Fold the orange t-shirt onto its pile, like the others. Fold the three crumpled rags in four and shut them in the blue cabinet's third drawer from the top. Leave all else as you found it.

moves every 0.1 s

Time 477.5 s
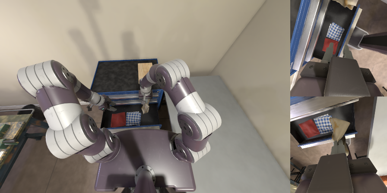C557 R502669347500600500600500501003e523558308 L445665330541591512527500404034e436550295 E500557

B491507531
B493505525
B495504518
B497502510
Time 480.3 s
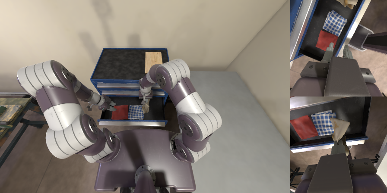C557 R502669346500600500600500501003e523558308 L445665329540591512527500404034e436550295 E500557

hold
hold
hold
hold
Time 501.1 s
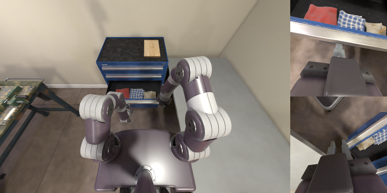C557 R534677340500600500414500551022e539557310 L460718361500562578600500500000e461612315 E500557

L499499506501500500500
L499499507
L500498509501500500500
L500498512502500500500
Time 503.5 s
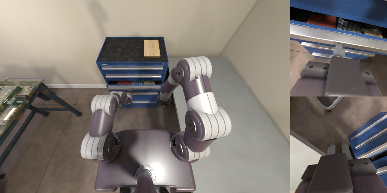C557 R534677340500600500414500551022e539557310 L460718409500549587600500500000e458627327 E500557

L500498518502499500500
L500499517
L500499516501500500500
L500499514501501500500
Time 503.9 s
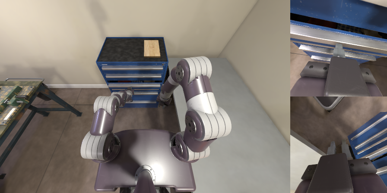C557 R534677340500600500414500551022e539557310 L460718418500548588600500500000e458632328 E500557

L500499512
L500498511501500500500
L500498510
L500498509502500500500
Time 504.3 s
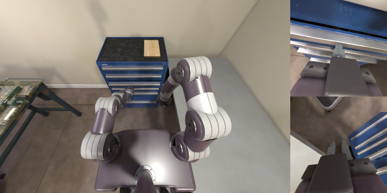C557 R534677340500600500414500551022e539557310 L460718422500547588600500500000e458635329 E500557

L500499508
L500499507
L500499504
L500499501
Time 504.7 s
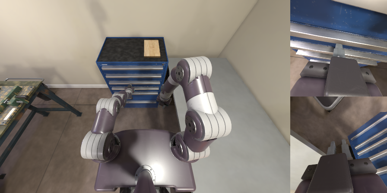C557 R534677340500600500414500551022e539557310 L460718425500546589600500500000e458637329 E500557

L500498500
hold
hold
R500499499500500500505 L500498490499500500510
R500499499500500500513 L500497479498500500516
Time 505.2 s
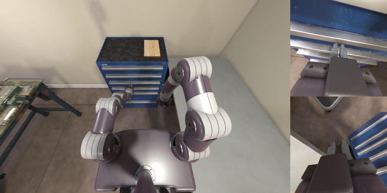C557 R534677340500600500414500551022e539557310 L460717422500547589600500500016e458636329 E500557

L500494468496500500500
R500499499500500500524 L500492460494500500514
L500490455492500500500
R500499499501500500535 L500489454491500500514
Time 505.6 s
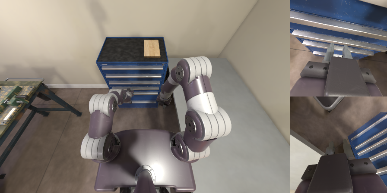C557 R534676340500600500414500551046e539557310 L460714406500554584600500500043e458622327 E500557

L498486453490500500500
R500500499500500500511 L496484454490500500515
L495481455489499500500
R500499500500500500511 L494479456489500500515
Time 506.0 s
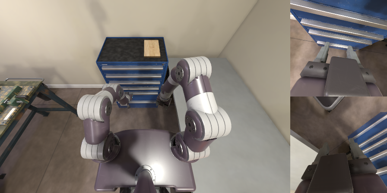C557 R534677340500600500414500551078e539557310 L459706387500566575600500500072e458604322 E500557

L493477456489500500500
R500499499500500500510 L491475456488500500513
L490473458489500500500
R500499499501500500505 L490473463490500500507
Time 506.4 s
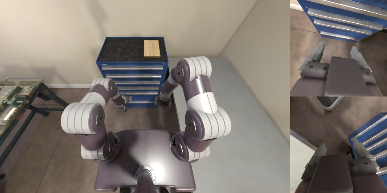C557 R534677340500600500414500551094e539557310 L455696369500577564600500500094e455586315 E500557

L491477469491500500500
L494483478493500501500
L497490488
L499496496
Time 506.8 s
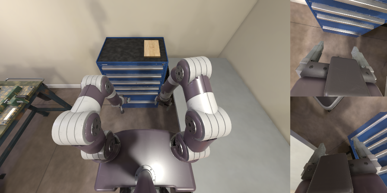C557 R534677340500600500414500551094e539557310 L453690362500582558600500500094e453576310 E500557

hold
hold
hold
hold
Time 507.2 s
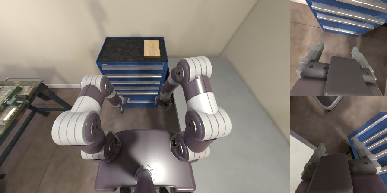C557 R534677340500600501414500551094e539557310 L453690362500582557600501500094e453575309 E500557

hold
hold
hold
hold
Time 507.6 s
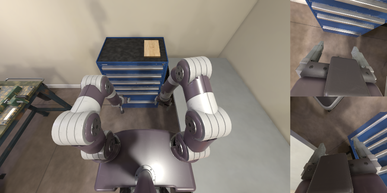C557 R534677340500600500414500551094e539557310 L453690362500582557600501500094e453575309 E500557

done
